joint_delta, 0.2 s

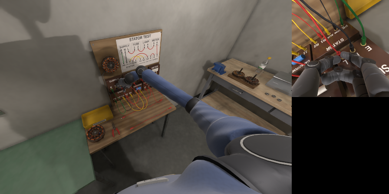R joints 45 29 -42 99 -61 -54 43, 936 -80 289, 66 22 -72, 21 86 46, 0, tips 0 -10 173, 15 9 174, -15 -25 120. Torso joints 933. Base. Head -20 45. Camera 133 -34 930, 66 -23 -72, -34 -94 0

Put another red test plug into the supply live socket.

R500500499500505500497500t500488500i500510502m500500500 B500500500
